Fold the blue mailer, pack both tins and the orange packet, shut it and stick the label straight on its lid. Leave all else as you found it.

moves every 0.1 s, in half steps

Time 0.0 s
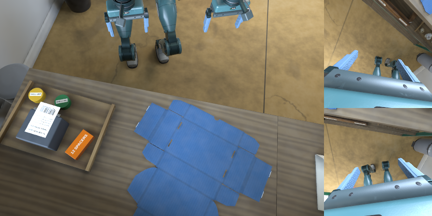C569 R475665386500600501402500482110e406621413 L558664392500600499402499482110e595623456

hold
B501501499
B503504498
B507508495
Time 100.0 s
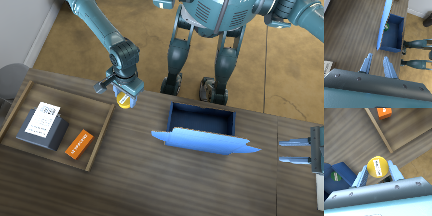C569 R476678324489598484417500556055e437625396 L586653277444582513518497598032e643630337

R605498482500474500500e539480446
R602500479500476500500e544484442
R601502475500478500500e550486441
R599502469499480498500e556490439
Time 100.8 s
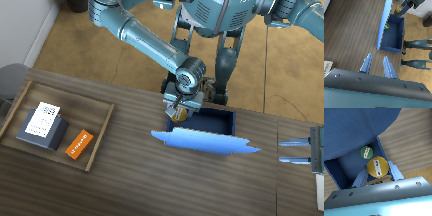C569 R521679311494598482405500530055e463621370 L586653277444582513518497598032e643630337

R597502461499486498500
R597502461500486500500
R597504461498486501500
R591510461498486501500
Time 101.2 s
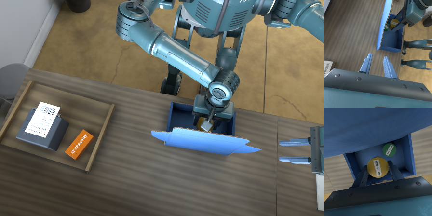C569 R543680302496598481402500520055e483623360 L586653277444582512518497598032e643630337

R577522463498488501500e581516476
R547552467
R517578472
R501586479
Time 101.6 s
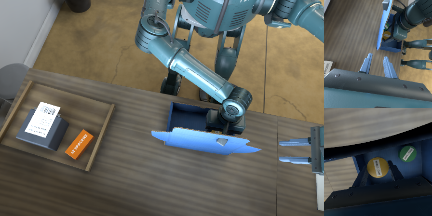C569 R552691296497598481401500516055e496630355 L587653277444582513518497598032e643630337

R497576488
R499558496
R500538500500500500511
R498518501
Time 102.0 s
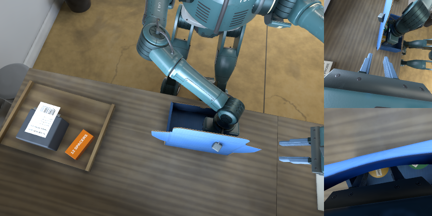C569 R552705295497598481401500516060e497637353 L586653277444582513518497598032e643630337

R498506501
hold
R500500500
hold
hold
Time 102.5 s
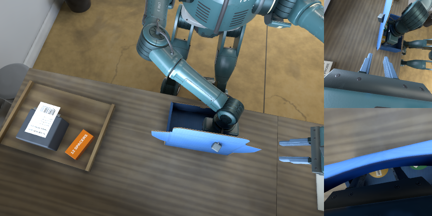C569 R551705295497598481401500516066e497637353 L586653277444582513518497598032e643630337

R502456506
R501412512
R502396514
R496406516
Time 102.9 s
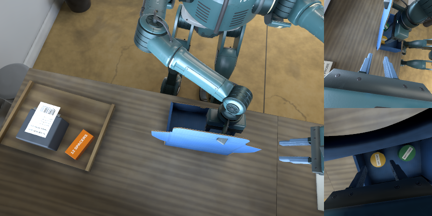C569 R552687297497598481401500516066e495629355 L586653277444582513518497598032e643630337

R461442525
R423480536500504500500
R405496538e403482533
R405498538502504499500e409484537
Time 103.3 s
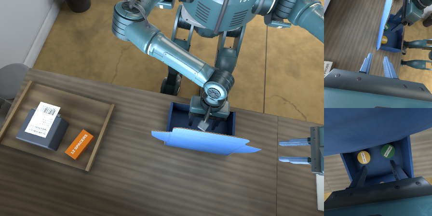C569 R535681305497598480402500518066e480623360 L586653277444582513518497598032e643630337

R405498538502506499500
R405498538500506500500
R405498538500504500500
R405498538502504499500
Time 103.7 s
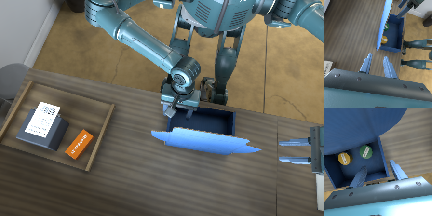C569 R514681313497598480402501521066e460622371 L586653277444582513518497598032e643630337

R406498536502506501500
R405498530501506502500e438504560
R405498517500506500500e449506555
R407498502502508499500
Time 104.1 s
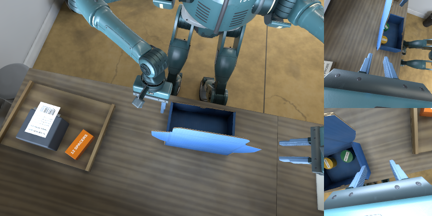C569 R496680319496598480403501525066e446624384 L586653277444582513518497598032e643630337

R408496481501512502500
R408498467501514502500
R407500461500514500500
R408498459500514500503
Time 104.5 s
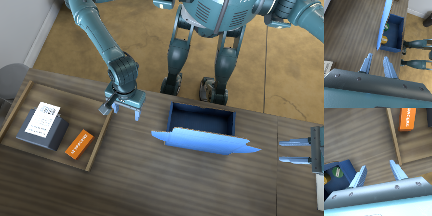C569 R472680311494598481407501536066e442627388 L586653277444582512518497598032e643630337

R408498459499514502500
R409498456499514502500e506502490
R407498455498514501500e510502483
R409498456498514501500
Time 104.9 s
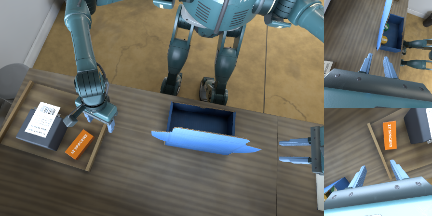C569 R452679302492598482411501545069e443628386 L586653277444582512518497598032e643630337

R409498456499514502500
R412500458499514502500
R425514462498514501500
R442532470498512501500
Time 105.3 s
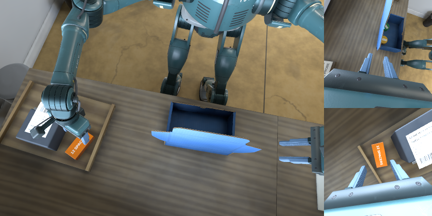C569 R434682293490598482416501555069e448632378 L586653277444582512518497598032e644630337

R466560480499510502500
R487578491499508502500
R497556497
R500518500500502500500
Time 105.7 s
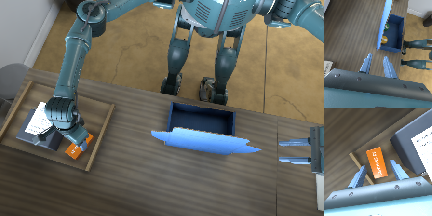C569 R431694292488598483419500558069e449638375 L586653277444582513518497598032e643630337

R502500499
hold
R499500496500498500500
R492502479500494500500
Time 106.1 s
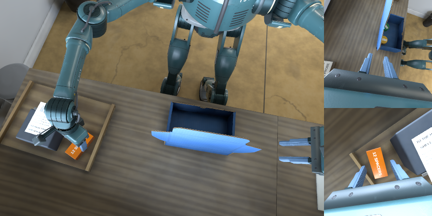C569 R430694291488598483418500558069e450638375 L586653277444582513518497598032e643630337

R486504462500490500497
R490522472500492500500
R495538489
R495540497
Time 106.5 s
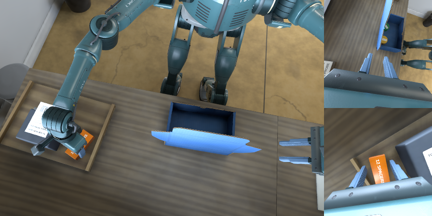C569 R428700286490598483416501554066e458643367 L586653277444582512518497598032e643630337

R499536498
R500522500
hold
hold
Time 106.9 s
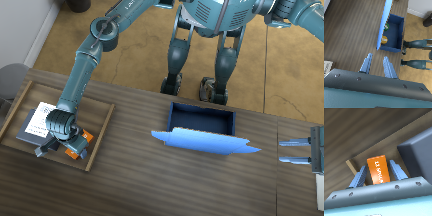C569 R428704286489598482416501554066e458646367 L586653277444582513518497598032e643630337

R502500499500498500473
hold
R500500500500500500500
hold
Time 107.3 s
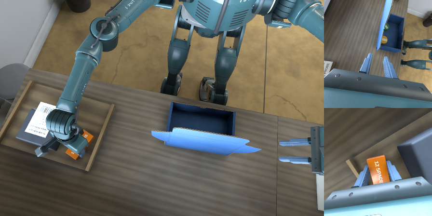C569 R428704286489598482416500554047e458646367 L586653277444582513518497598032e643630337

hold
hold
R500500500500500500491
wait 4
R500454500
R500410500
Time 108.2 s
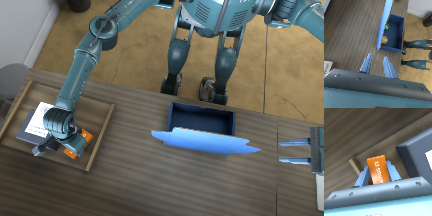C569 R428697286489598482416501554046e458644367 L586653277444582513518497598032e643630337

R502394501
R507406504500502500500
R524436512500508500500
R539468521500516500500
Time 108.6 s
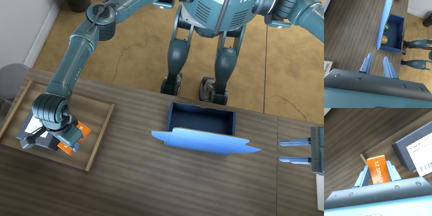C569 R432679288488598482418500557046e458634369 L587653277444582513518497598032e643630337

R547484529500522500500
R566492536501528498500e466470542
R583498546501534498500
R590502548499536498500
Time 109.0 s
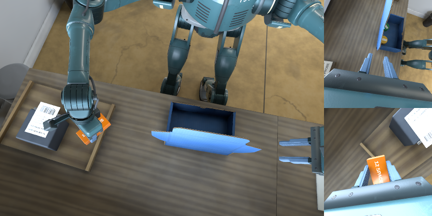C569 R447678296484598485433500574046e449628378 L587653277444582513518497598032e643630337

R590502548499536498500
R590500548501536498500
R592500548502536499500
R592500548502536499500
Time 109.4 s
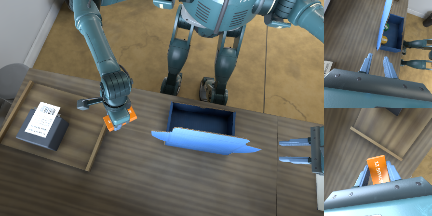C569 R465678306481598489453501588046e448624382 L586653277444582513518497598032e643630337

R592500548501536498500
R591500546501536498500
R591500544501536498500e525478485
R592500535499536498500e535476478
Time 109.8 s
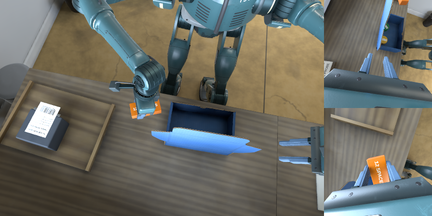C569 R487678317480598496482500598046e452620380 L586653277444582513518497598032e643630337

R594502524500532500500
R598504509500524500500
R598504496499518498500
R600504487499516498500
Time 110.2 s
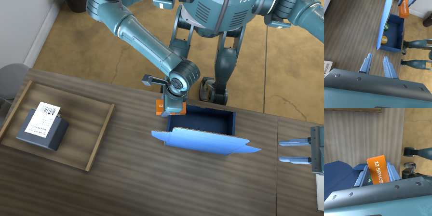C569 R509679319479598500500500600046e463617371 L586653277444582513518497598032e643630337

R603504482500514500500
R602506480500514500500e588498457
R600508479499514498500
R594514481499514498500
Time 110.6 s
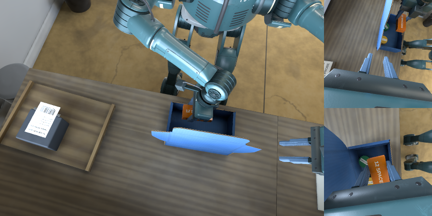C569 R531680314479598503511500599046e483618361 L586653277444582513518497598032e643630337

R581526484499512498500
R549556489
R519580495498502501500
R504586499
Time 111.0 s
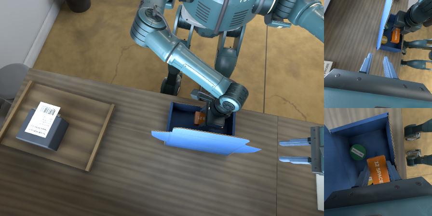C569 R541694312479598503516500599046e493625356 L586653277444582513518497598032e643630337

R499574498
R498554499
R500536500500498500511
R500516500
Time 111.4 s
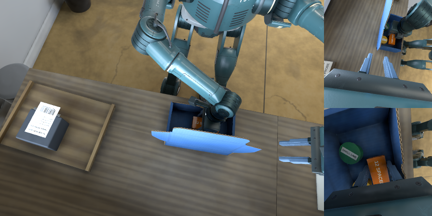C569 R541705312479598503515500599054e494631355 L586653277444582513518497598032e643630337

R500504500
hold
hold
hold
R500454500 L490516509498500501500
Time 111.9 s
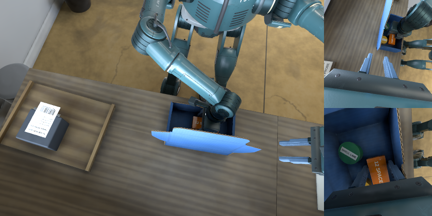C569 R541705312479598503515500599057e494632355 L586653277444582513518497598032e643630337

R496410501499502498500 L483530515496500501500
R485402504498502492500e470446520 L489520513
R465418508499500488496e447454527 L495506505
R439436510498498478500
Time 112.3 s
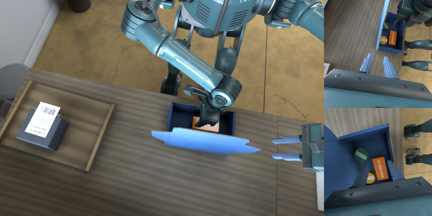C569 R535684313487599502515501599053e487621359 L584658279443582511518499598032e647632338

R421452513496500470495
R411458514495500468500
R411458514495500468497
R412458513497500468500
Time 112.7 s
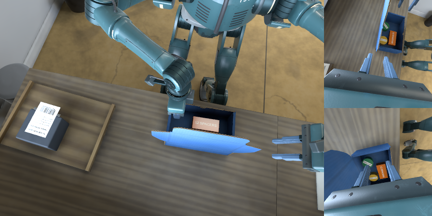C569 R515674316511599497516501599047e461621371 L584657279443582511518499598032e647632338

R414460511497500468497
R419460499495500468500
R426460481495500468494e457518541
R439464452495500468500
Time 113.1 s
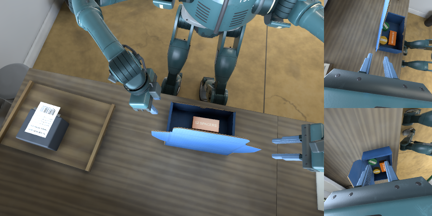C569 R500666315533594495516500599038e446626383 L584657279443582511518499598032e647632338

R451466428495500468494
R461468417496500470500
R465470418497500472500
R479482446497500482500
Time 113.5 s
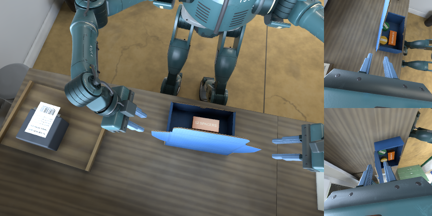C569 R489658297556582492516499599032e451630375 L584657279444582511518499598032e647632338

R494494479
hold
R500500500500502500500 L500500500
hold
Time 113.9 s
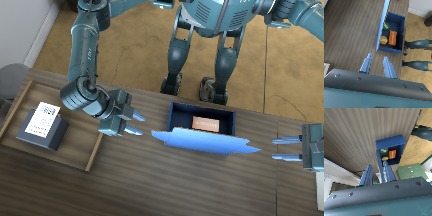C569 R489658296557582491516499599032e453631373 L584657279443582511518499598032e647632338

hold
L501500498
R500500494 L500500492 B497500500
R501500487 L499500488 B494499500
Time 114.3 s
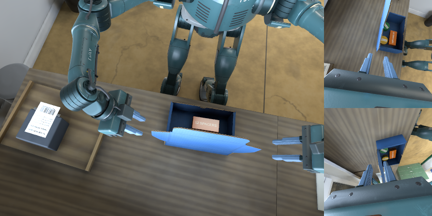C569 R489658295557582491516499599032e454631373 L584658279444582511518499598032e646632338

R500498484 L500500484 B491498500
R500498477 L500500477 B489498500
R500502475 L499500473 B488498500
R501500475 L501498473 B487497500
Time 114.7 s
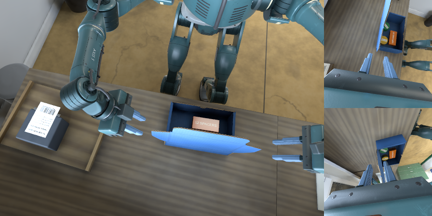C569 R489658296557582491516499599032e460630373 L584658279443582511518499598032e640632341

R500500475 L500500475 B487497500
R499500480 L499500480 B489498500
R500500484 L500500484 B492499500
R501502487 L501500487 B495499500
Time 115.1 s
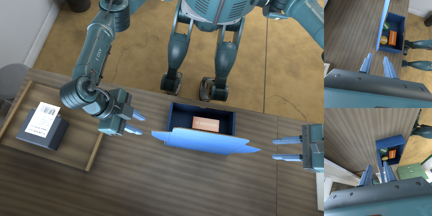C569 R489658296557582491516499599032e469630373 L584657279443582511518499598032e632632343

R500502494
hold
hold
hold
hold
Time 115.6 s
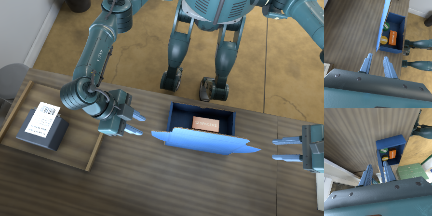C569 R489658296557582491516499599032e470630373 L584657279443582511518499598032e631632344

R514522496500500500497 L485522506500498500497
R529546492500500500493 L470546512500496500492
R531550492 L468552511500496500500
R529542494500500500495 L471542508500498500496
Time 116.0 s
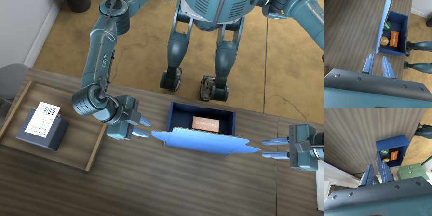C569 R494666295557582492516499599025e468634373 L579665281443582510516499599024e636636344

R528538495 L472538505
R524536496 L474536505
R514522498 L484524502
R504508499
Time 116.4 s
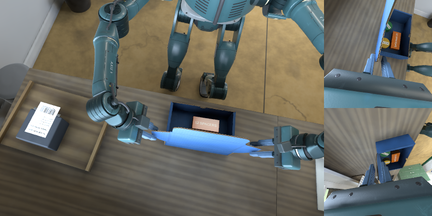C569 R499672294557582492516499599020e467637373 L574672282443582510516499599020e636639343

L500500500
R500500500500500500480 L500500500500500500480
hold
hold
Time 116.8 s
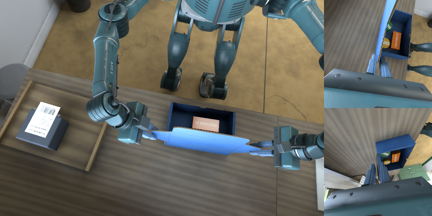C569 R499673294557582491516499599010e467637373 L574672281443582510516499599006e636639343

hold
hold
L501500502500500500500
hold
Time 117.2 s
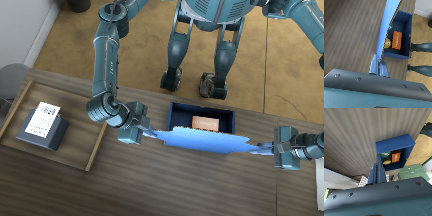C569 R499673294557582492516499599002e467637373 L574672281443582510516499599002e636639344

L500500500
hold
hold
hold
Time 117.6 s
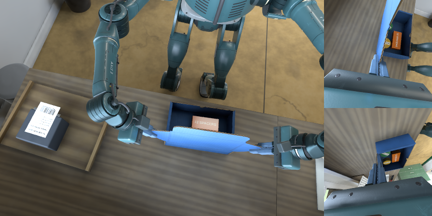C569 R499673294557582492516499599002e467637373 L574672281443582509516499599002e636639344

R501500504496516501500 L500500506500484500500
R503500512496532501500 L500500515498468501500e562490521
R506500515494536500500 L501500520498464501500
R506500515496536499500 L501500518498466501500
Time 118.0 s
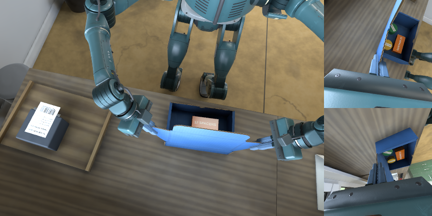C569 R500673296553582477538502593002e456637380 L574672284443582494493502600002e647638347

R508500514496536499500 L498500517498464501500
R508500514496536499500 L496502518501464502500
R508500514496536499500 L496502518501464502500
R509500512496536499500 L494502516501464502500
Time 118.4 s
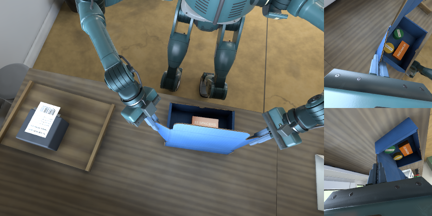C569 R501673300544581461562504579002e447634389 L574672288445580477466504594002e656636353

R509500512498536499500e486474525 L494502516501464502500e516480514
R511500509498536499500e491470521 L494502516501464502500e512476513
R511500509496536499500 L492502515501464502500
R513500509496536499500 L492502515499464502500
